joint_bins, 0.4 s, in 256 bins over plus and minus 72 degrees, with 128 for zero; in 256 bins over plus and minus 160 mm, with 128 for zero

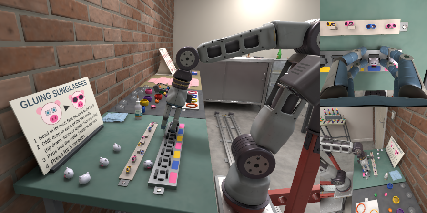R joints -1 -22 128 0 61 91, 601 4 38, 22 0 -98, 0 -100 0, 30, tips 18 -23 146, 18 23 146, -18 23 147, -18 -24 146. Torso joints 60. Camera 522 652 332, 17 -93 -32, -98 -18 1

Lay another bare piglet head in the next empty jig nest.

128 123 133 127 120 129 40 128 133 128 128 124 128 128 122 129 128 132 128 128
